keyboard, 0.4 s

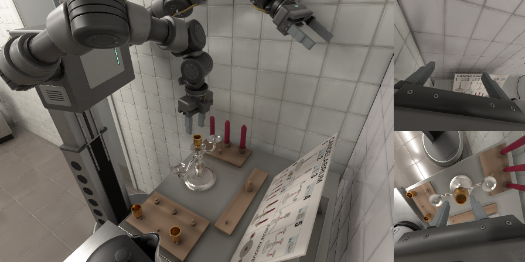R -27 395 633, -9 99 8, 69 0 72, 47. L 316 136 626, 58 53 -62, -72 -2 -70, 110. Camera 1507, -3 54 84, 100 5 0

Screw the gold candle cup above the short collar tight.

R> d2 f11 s2 k3 q13 l5
